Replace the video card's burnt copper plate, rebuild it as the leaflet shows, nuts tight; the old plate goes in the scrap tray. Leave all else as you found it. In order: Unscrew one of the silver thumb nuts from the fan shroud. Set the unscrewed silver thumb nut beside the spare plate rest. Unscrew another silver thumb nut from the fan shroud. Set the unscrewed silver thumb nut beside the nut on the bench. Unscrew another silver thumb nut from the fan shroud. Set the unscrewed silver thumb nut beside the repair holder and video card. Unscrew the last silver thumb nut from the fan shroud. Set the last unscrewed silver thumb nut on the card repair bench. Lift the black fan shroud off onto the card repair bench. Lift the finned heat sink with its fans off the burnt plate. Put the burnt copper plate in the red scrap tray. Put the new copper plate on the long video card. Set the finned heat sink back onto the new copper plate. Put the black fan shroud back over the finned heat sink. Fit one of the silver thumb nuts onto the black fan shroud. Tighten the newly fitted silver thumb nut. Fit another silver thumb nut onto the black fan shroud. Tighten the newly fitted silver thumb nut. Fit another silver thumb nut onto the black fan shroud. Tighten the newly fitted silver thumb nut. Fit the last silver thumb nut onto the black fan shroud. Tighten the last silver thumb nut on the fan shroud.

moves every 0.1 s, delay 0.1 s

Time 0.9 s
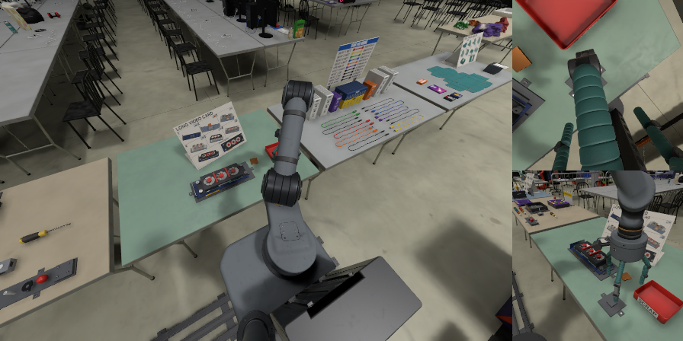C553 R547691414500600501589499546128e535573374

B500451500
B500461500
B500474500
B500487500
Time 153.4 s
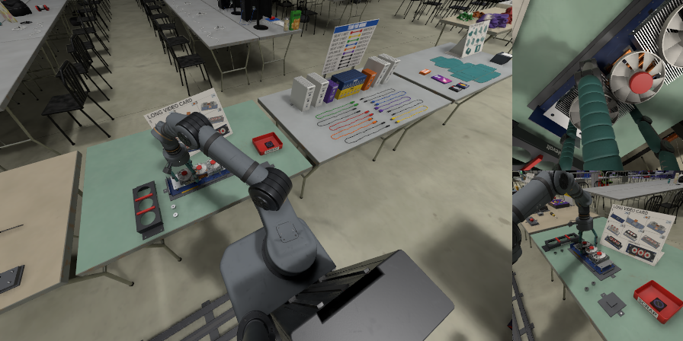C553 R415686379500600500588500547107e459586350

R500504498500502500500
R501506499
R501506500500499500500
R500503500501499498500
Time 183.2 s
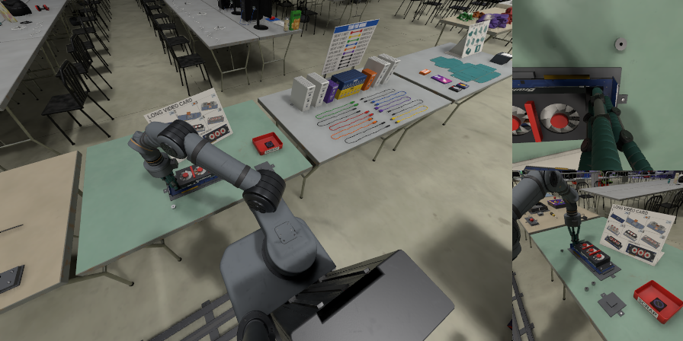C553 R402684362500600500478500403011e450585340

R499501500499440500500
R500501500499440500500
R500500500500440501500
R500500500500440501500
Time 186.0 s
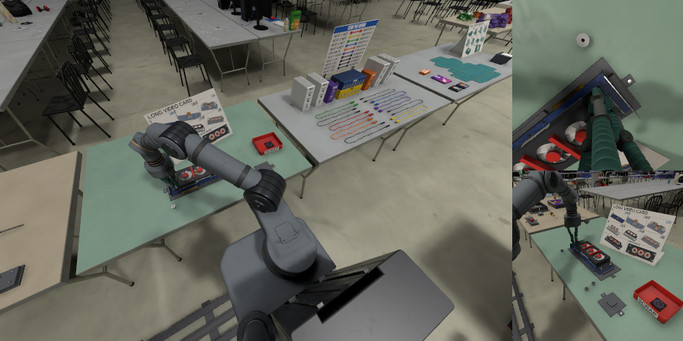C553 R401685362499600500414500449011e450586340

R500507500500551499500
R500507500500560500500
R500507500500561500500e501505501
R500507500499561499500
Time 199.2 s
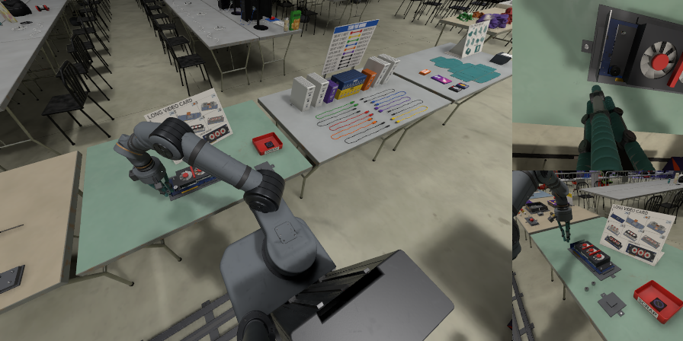C553 R400676352500600500507500600019e450578334

R491499541501449501500
R490501540501453501500
R490505538501459500500
R493509528501470500500
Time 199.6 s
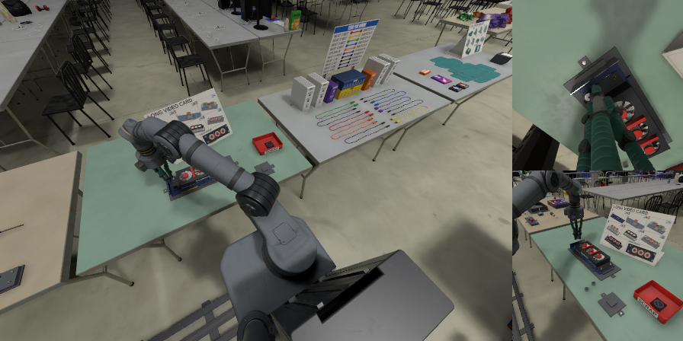C553 R396675369500600499438500578018e446588342

R496511516501481500500
R498507507501490501500
hold
hold
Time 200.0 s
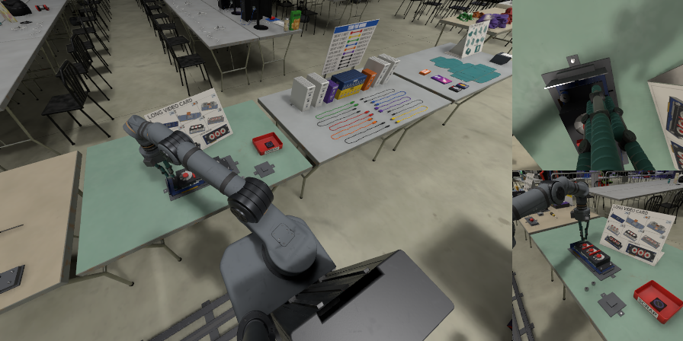C553 R394679377500600500416500554019e443599345

hold
hold
hold
R500505500
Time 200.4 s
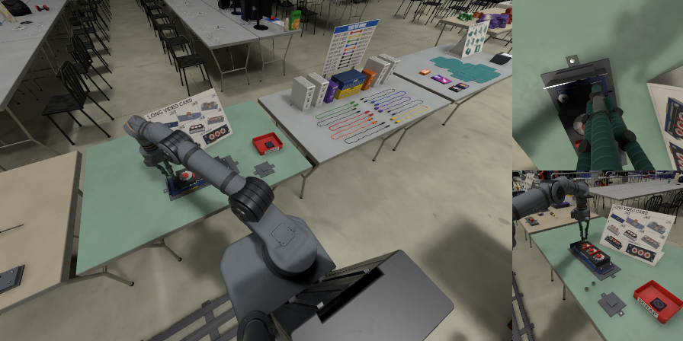C553 R394678377500600500416500554019e443598345

R500510500
R500512500
R500510500
R500508500
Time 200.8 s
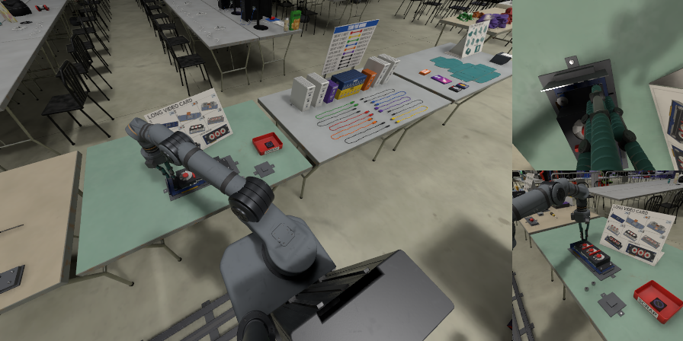C553 R394682377500600500416500554019e443600345

R500506500
R500505500
R500505501
R500505501
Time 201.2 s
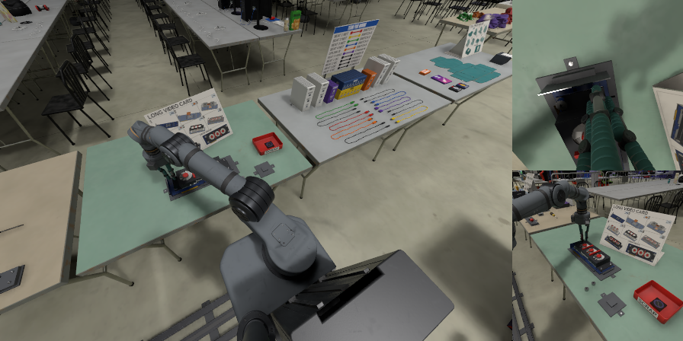C553 R394685377500600500416500554019e443601345

R500505500
R500503500
hold
hold
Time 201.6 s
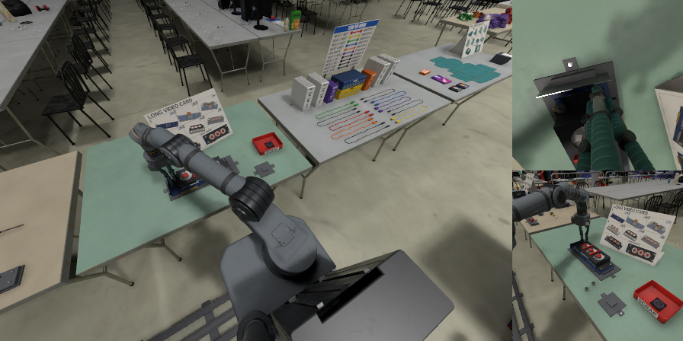C553 R394687377500600500416500554019e442603345

R500501501500500500510
R500501501500500500506
hold
hold
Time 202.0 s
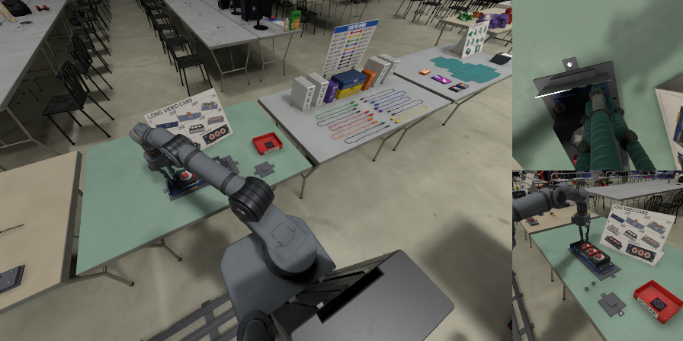C553 R394687377500600500416500554025e442603345

R500498499
R500494499
R500492500
R500492500
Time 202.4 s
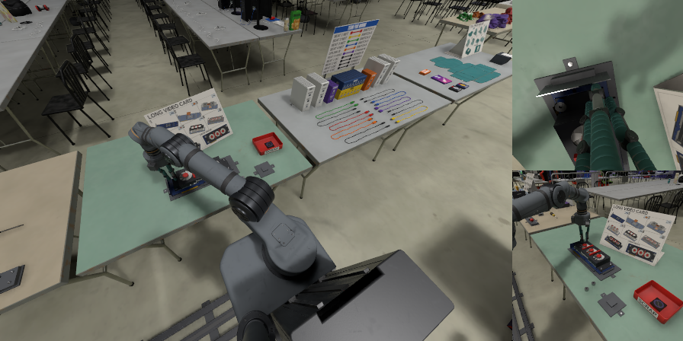C553 R394685377500600500416500554025e443602345

R499494500
hold
hold
hold
R500500499500500500486
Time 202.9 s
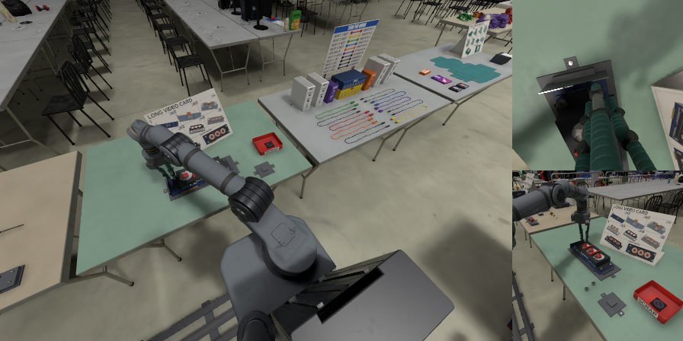C553 R394683377500600500416500554025e443601345

hold
hold
hold
hold
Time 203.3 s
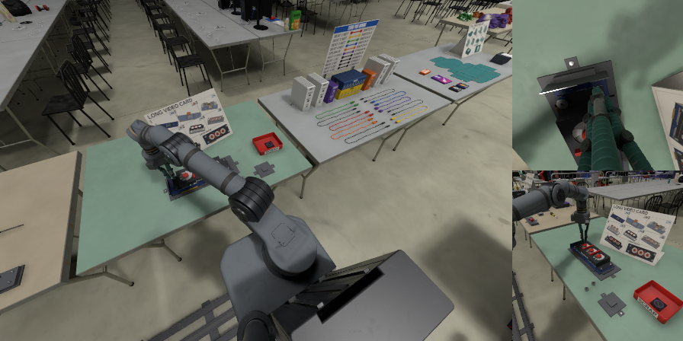C553 R394683377500600500416500554011e443601345

hold
R500502500
R500507500
R500508500500513500500
R500506500500535499500
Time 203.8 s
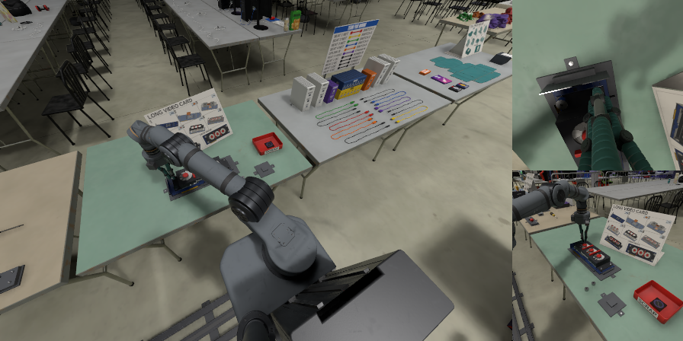C553 R394684377500600500416500554011e442601345

R500507500500550499500e501506500
R500508500500556499500
R500508500500557500500
R500508500499557499500
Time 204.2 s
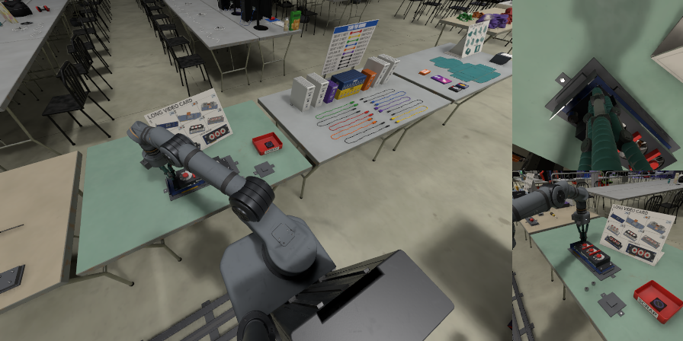C553 R393684377500600501466499594011e442602345

R500508500499556499500
R501508500500557499500
R501508500500557500500
R501508500500557500500e502505503
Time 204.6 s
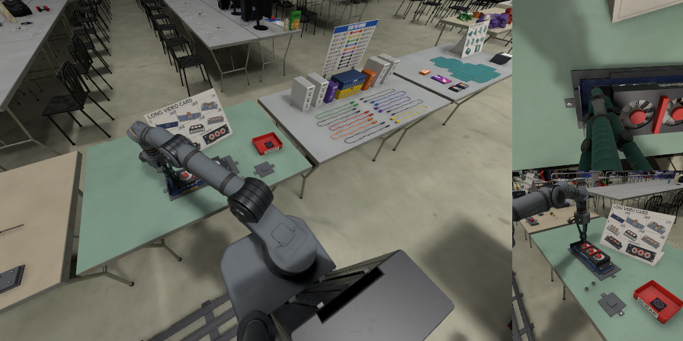C553 R393684378500600501547499588011e441602345

R501508500499556499500e501509502
R501508500499556499500
R501508500500557499500
R501508500500557499500
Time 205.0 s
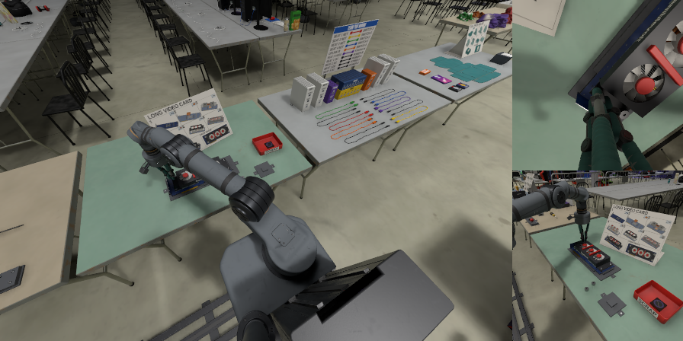C553 R393685378500600500597500525011e442603345

R501508500499557500500
R501508500499557500500
R501508500500556499500
R500508499500556498500
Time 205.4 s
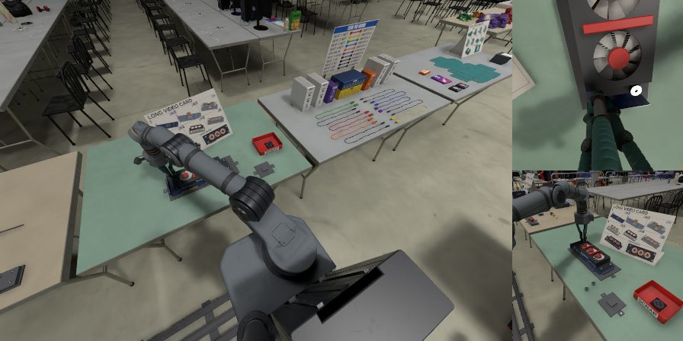C553 R393685378499600500583501444011e442602346

R500508500500556499500e499509501
R500508500500557499500e501507500
R500508500499557500500e502503501
R500508500499556500500e501503502
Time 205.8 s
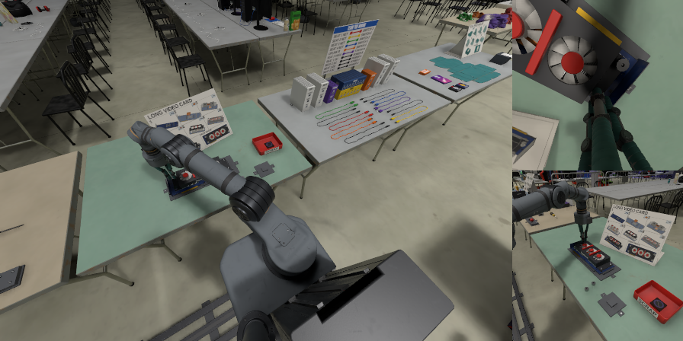C553 R393685378500600501514501401011e442603345

R500508500500556499500e500505500
R500508500500556499500
R500505500500544499500
R500500500499522499500
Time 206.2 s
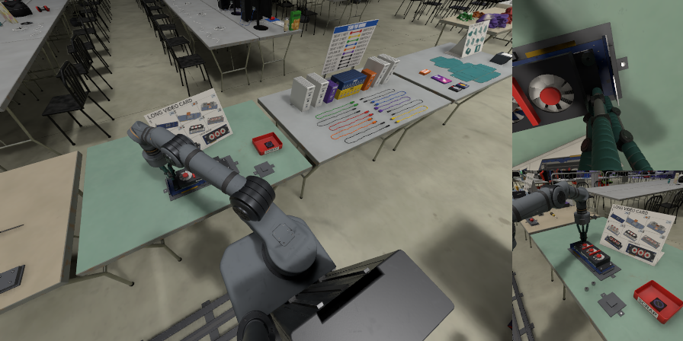C553 R394685378499600501436500423011e442603346

R500498500499493500500
R500498500500464500500
R500498499500446500500
R499500499500441500500
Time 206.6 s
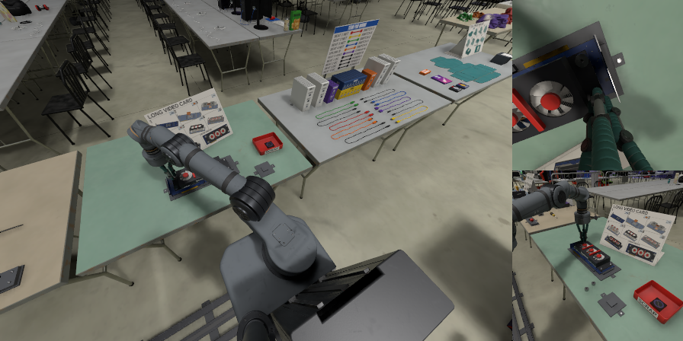C553 R394684377500600500440500420011e443602345

R500501500500440501500
R501500501500440501500
R501499501500441500500
R499500500500440500500
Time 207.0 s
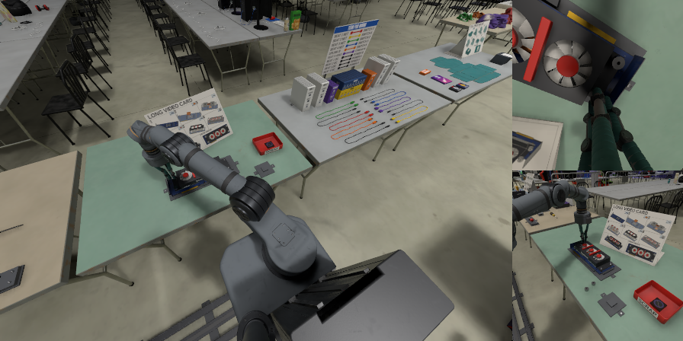C553 R394684377500600500525500403011e443601345

R499501499500440500500
R500500501500440500500
R500499501499440500500
R500500500499440500500
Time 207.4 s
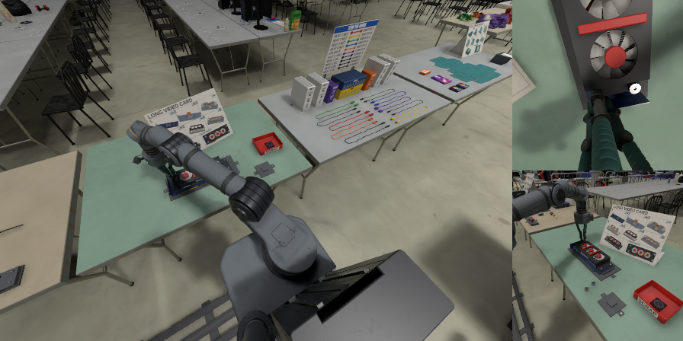C553 R394684377500600501591500459011e442601345

R500501499500441500500
R501501500500441500500
R500500500499440501500
R500500499499440500500
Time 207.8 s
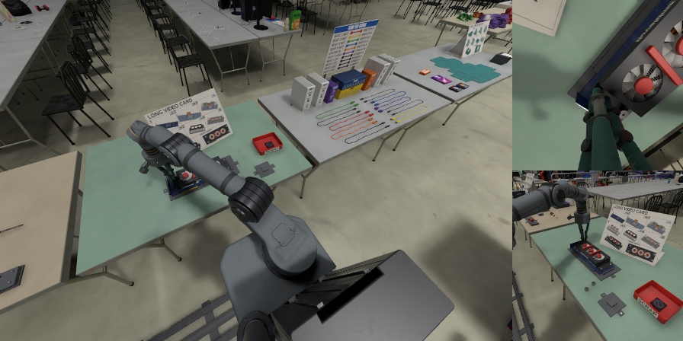C553 R394684377500600501589500545011e442601345

R500500500500440500500
R500500500500439500500
R500500500500440500500
R500500499500440500500
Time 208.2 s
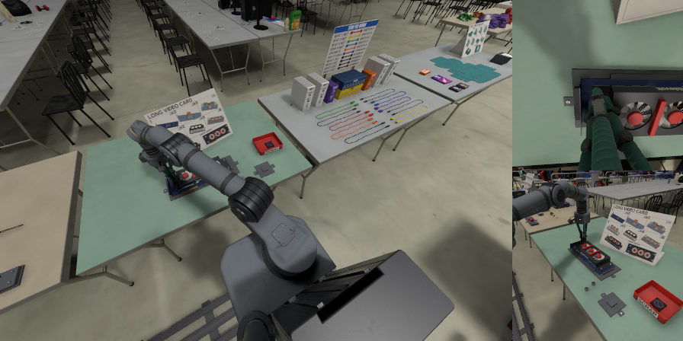C553 R394684377500600500520500598011e442601345

R500500499499440500500
R500500500499440500500
R500500500500441500500
R501500500500441500500
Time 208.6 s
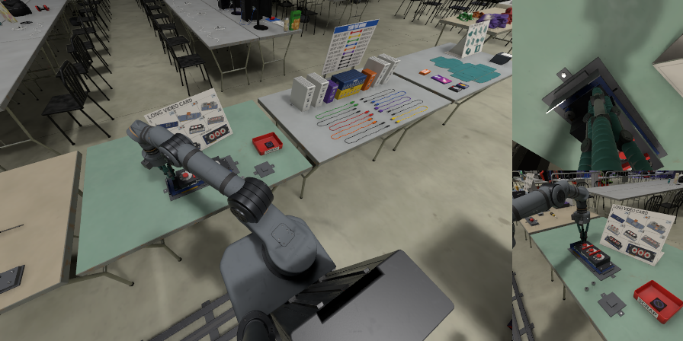C553 R394684377500600500435500576011e442602345

R501500500500440500500
R500500500500440501500
R499503500500453500500
R500507501500477500500
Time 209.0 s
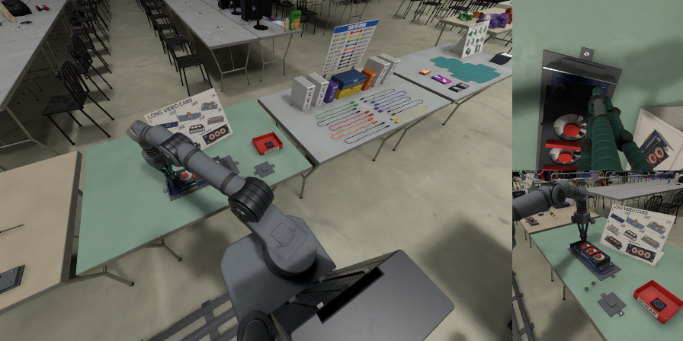C553 R394684377500600500400500498011e443600345

R500508500
hold
hold
R500507500499525499500
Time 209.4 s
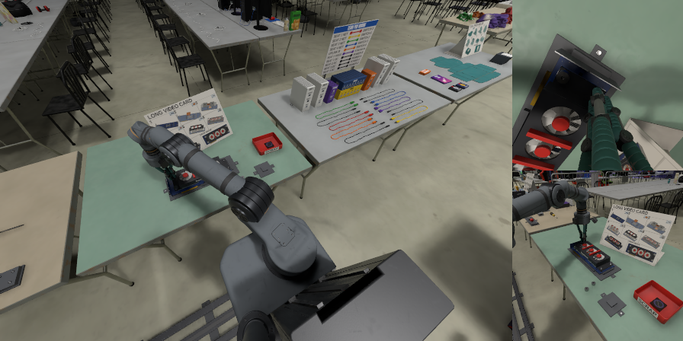C553 R393685378499600501403499477011e442601345

R500507500500550499500e501507500
R500507500500560499500
R500507500500561500500
R500507500499561500500
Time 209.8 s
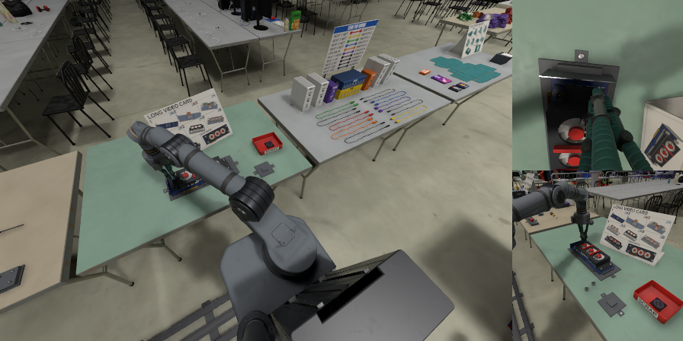C553 R393684378500600501406500534011e442602345

R500507500499562500500
R500507500499561499500
R500507500500561499500
R500507500500561499500e501504500
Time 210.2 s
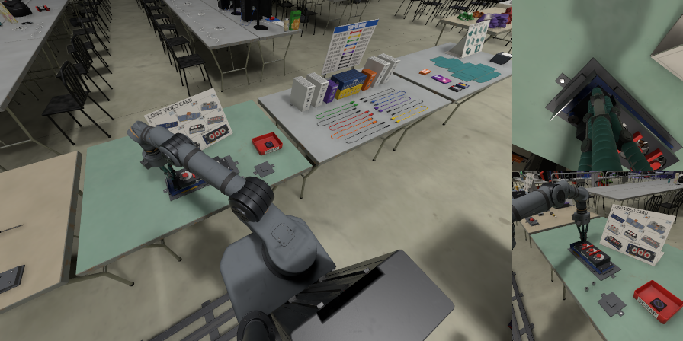C553 R393684377500600500468500595011e442602345

R500507500500561500500e503505502
R500507500499562500500
R500507500499561500500
R500507500499561499500
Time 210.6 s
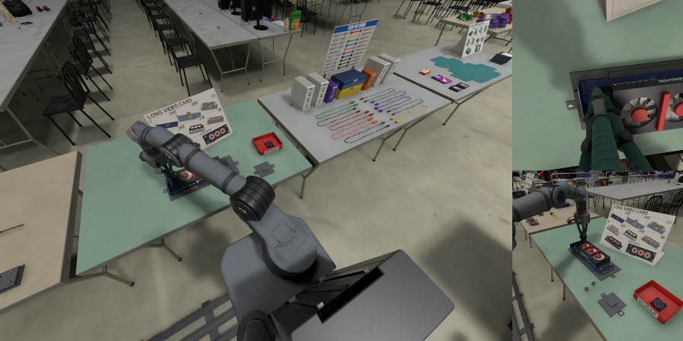C553 R393684377499600501554500584011e442602345

R500507500500561499500
R500507500500562499500
R501507500500561500500
R501507500500561500500e503504503
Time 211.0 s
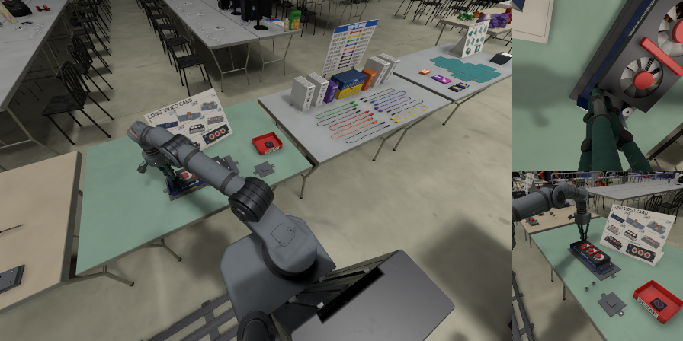C553 R393684378500600501599500510011e442602345

R501507500499561499500e502507501
R501507500499561499500e500505500
R500507500500562499500e500505500
R500507500500561499500
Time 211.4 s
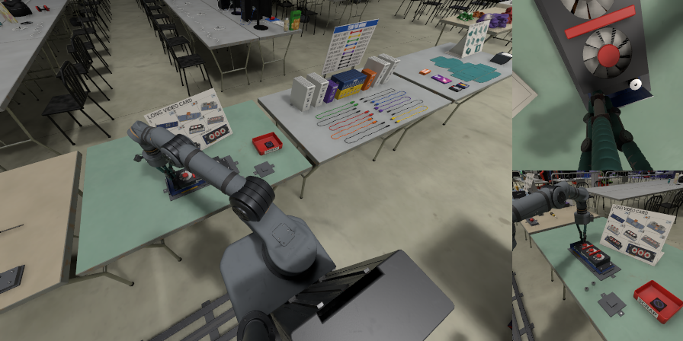C553 R394684378500600500570500429011e442603346

R500507500500561500500
R500507500500561499500
R500507500499561499500
R500507500500561499500
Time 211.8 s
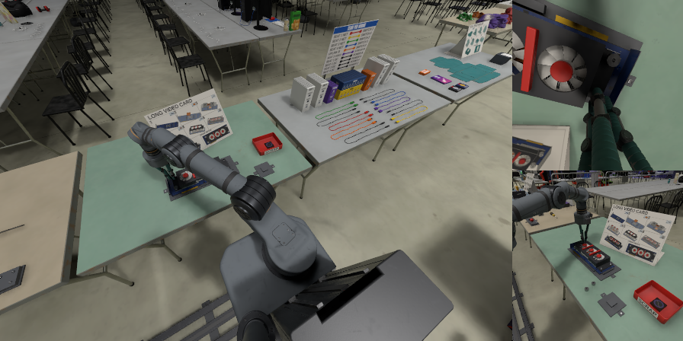C553 R393685378500600501488501401011e442604346

R500506500500557500500e504506502
R500502500500537500500e503505502
R500498500499510500500
R500498500500478500500
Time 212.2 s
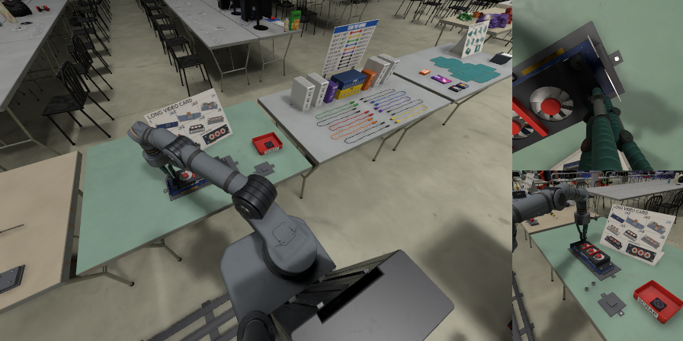C553 R394685377500600500424500435011e443605346

R501498499500453500500
R501499500500443500500
R499500501500441500500
R499501500500440500500
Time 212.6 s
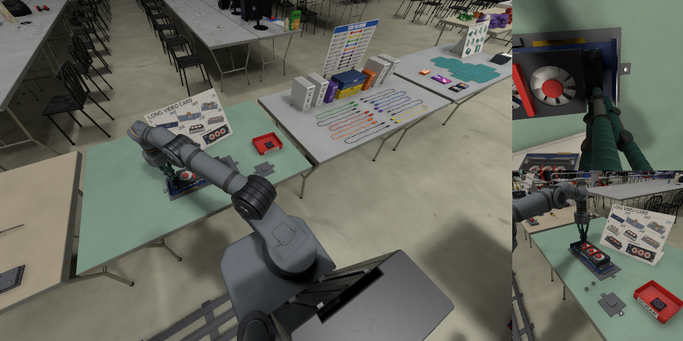C553 R394684377500600500470500405011e443603346

R500500499500440500500
R501499500500440500500
R500500501500440500500
R500501500499440500500
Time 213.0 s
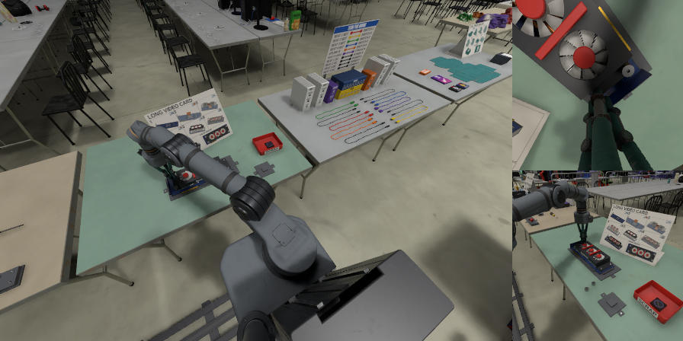C553 R394684377500600500556500417011e443602345

R499501499499440500500
R500500500500440501500
R501500501500440501500
R501500501500440500500
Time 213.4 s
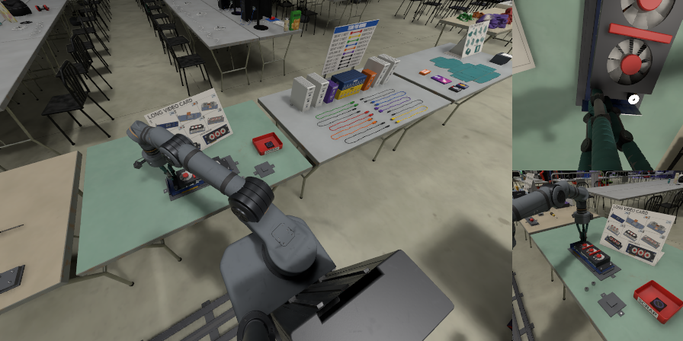C553 R394684377500600500600500492011e443601345

R499500500500440500500
R499500499500440500500
R501500500499440500500
R501500500499440500500
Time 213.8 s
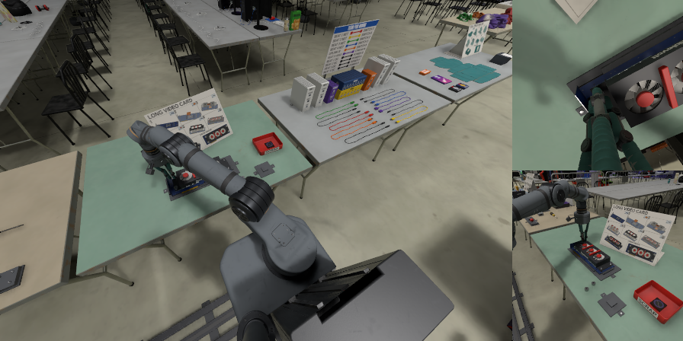C553 R394684377500600501569500573011e443601345

R500500500500441500500
R499500499500440500500
R500500499500440500500
R500500500500441500500
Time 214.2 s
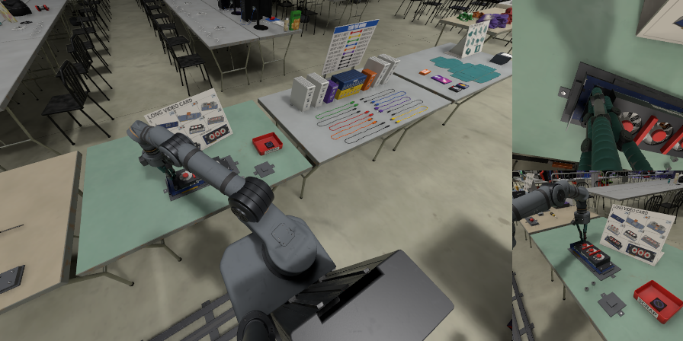C553 R394684377500600500486500599011e442601345

R500500500500440500500
R501500500500440500500
R500500499500440500500
R500500500500440500500
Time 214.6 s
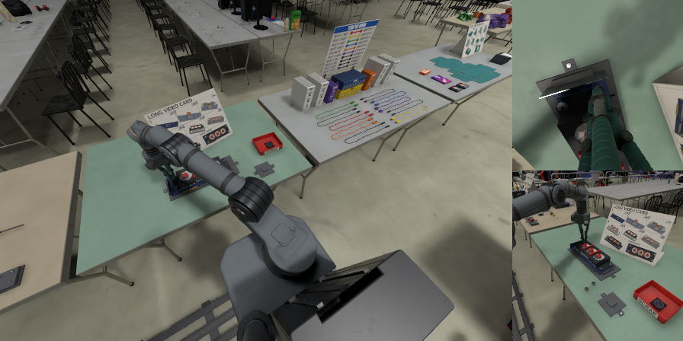C553 R394684377500600500414500551011e442601345

R500501501500445500500
R500505501500465500500
R500508500
R500507499500498500500
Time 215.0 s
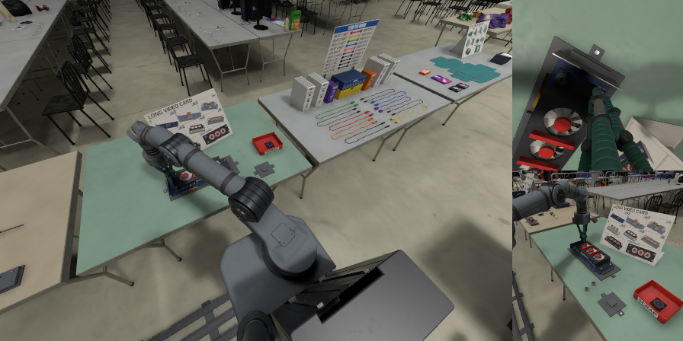C553 R394685377500600500402500479011e442601345

hold
hold
R500507500499526499500e500508500
R500507500499551499500e500508500
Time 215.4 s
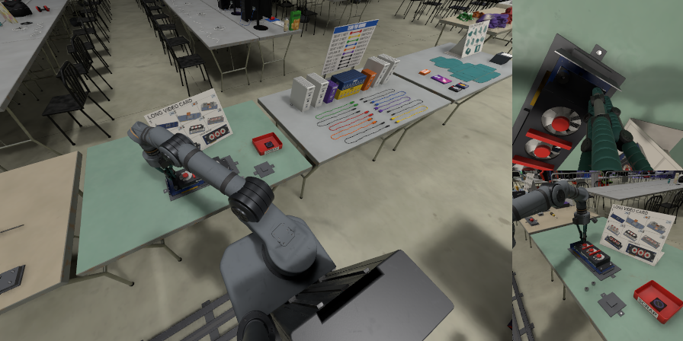C553 R393685378499600501403500477011e442601345

R500507500500560499500e501506500
R500507500500561500500
R500507500500561500500
R500507500499561499500
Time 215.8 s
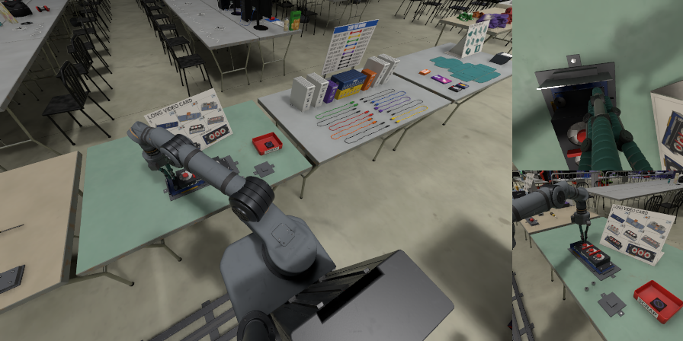C553 R394685378500600501416499554011e442602345

R500507500499561499500
R500507500500561500500
R500507500500561500500
R500507500499561499500e502507500
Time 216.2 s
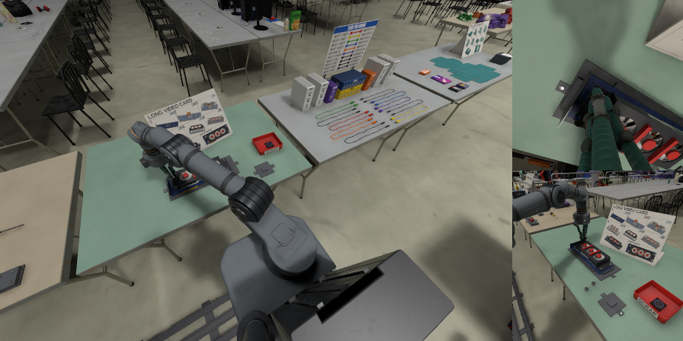C553 R394685378500600501489499599011e442602345

R500507500499562499500e502508501
R500507500500562500500e501504502
R500507500500561500500
R500507500499561499500
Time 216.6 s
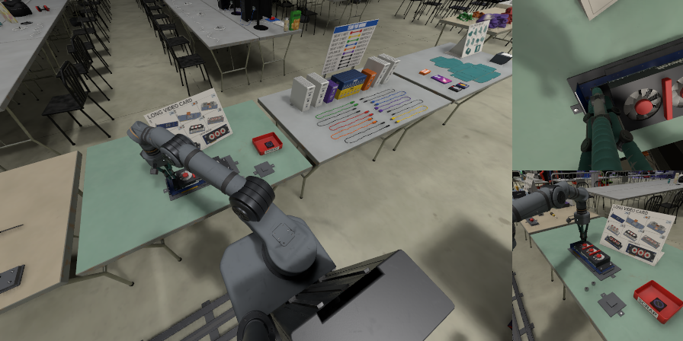C553 R393685377500600501571500570011e442603345

R500507500499562499500
R501507500500561499500
R501507500500561500500
R501507500500561500500e502506503
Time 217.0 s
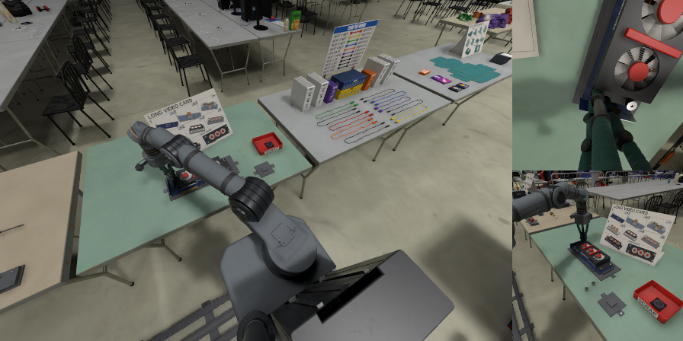C553 R393685378500600500599500488011e442603345

R501507500499561499500e502507501
R501507500499561499500e500507501
R501507500500561499500
R501507500500562499500
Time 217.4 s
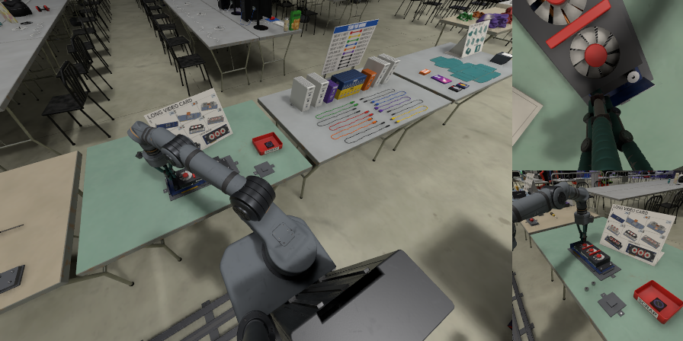C553 R393685378499600500553500415011e443604346

R501507500500562499500
R501507500499561499500
R501507500499561499500e501508501
R500506499500557499500e501508500
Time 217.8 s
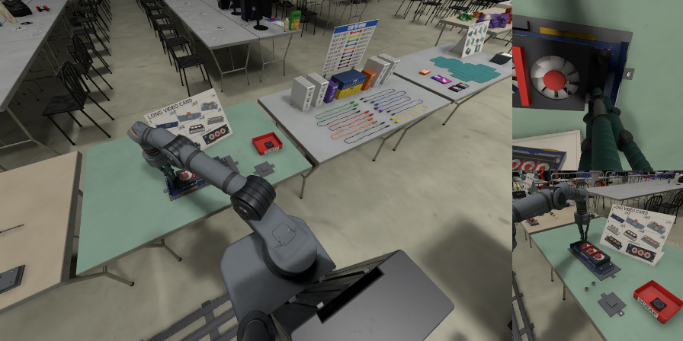C553 R393685378500600500466500406011e443604346

R500502499500536499500
R500498499500510500500
R500498500500479500500
R501498500500454500500
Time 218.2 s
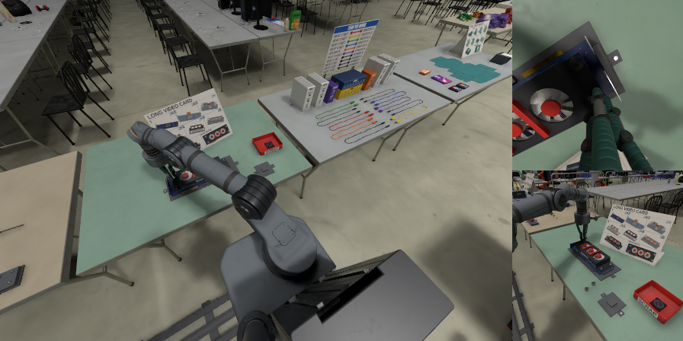C553 R394685377500600500424500435011e444605346

R500499499499443500500
R500500500499441500500
R500500501500441500500
R500500501500440501500
